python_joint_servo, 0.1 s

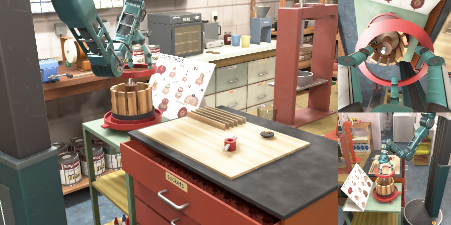R joints -17 29 107 25 -102 153, 503 175 184, 0 -1 -100, -55 -84 1, 108, tips 0 -63 154, 54 31 157, -54 31 156. Torso joints 834. Base. Camera -541 -871 481, 73 61 -32, 63 -77 -4
arm.servo_j([-0.297, 0.503, 1.873, 0.431, -1.788, 2.670])
arm.gripper.move(0.108)
arm.move_thumb(0.000, -0.063, 0.154)
arm.move_index(0.054, 0.031, 0.157)
arm.move_middle(-0.054, 0.031, 0.156)
torso.move(0.834)
base.move(0.000, 0.000, 0.000)

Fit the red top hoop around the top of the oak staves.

arm.servo_j([-0.355, 0.521, 1.777, 0.420, -1.703, 2.641])
arm.gripper.move(0.148)
arm.move_thumb(0.000, -0.106, 0.138)
arm.move_index(0.104, 0.060, 0.128)
arm.move_middle(-0.104, 0.060, 0.129)
